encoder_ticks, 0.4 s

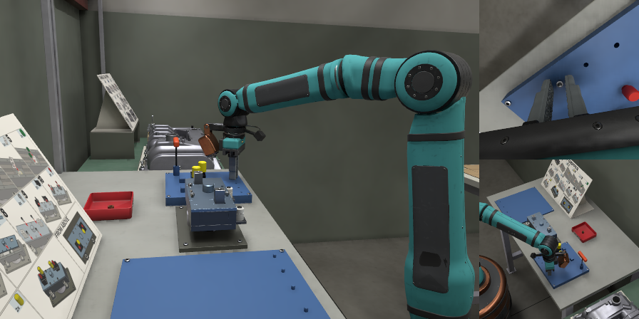R joints 39 3 101 0 76 -31, 546 -388 919, 0 0 -100, 13 99 0, 18. Camera 450 753 1241, 7 -97 -23, -100 -8 3
2487,2081,3195,2047,2917,1695,18

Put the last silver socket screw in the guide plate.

2489,2080,3199,2050,2909,1692,0
